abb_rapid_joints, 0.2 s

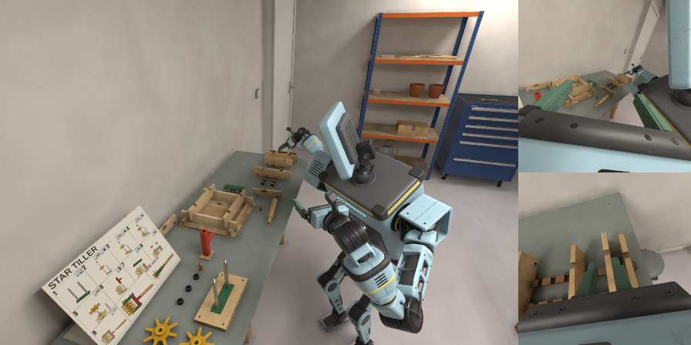R joints -29 39 114 61 -97 75 -44, -71 -890 110, 53 -56 -63, -73 -69 0, 28. L joints 100 28 -23 102 -56 72 -26, 453 69 407, -18 -98 -7, -98 19 -3, 110. Torso joints 341. Base. Camera 977 642 927, -43 -76 -48, -87 50 -1
T_ROB_R: MoveAbsJ [-29.1,38.8,113.9,61.5,-97.4,75.4,-44.3], vmax, fine, tool0;
T_ROB_R: g_MoveTo 27.6;
T_ROB_L: MoveAbsJ [100.1,27.7,-23.2,102.0,-55.9,71.8,-26.4], vmax, fine, tool0;
T_ROB_L: g_MoveTo 110.0;
Set_torso [341.3];
Set_base [0.0,0.0,0.0];

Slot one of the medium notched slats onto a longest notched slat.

T_ROB_R: MoveAbsJ [-28.8,38.0,113.4,61.8,-97.9,74.6,-44.2], vmax, fine, tool0;
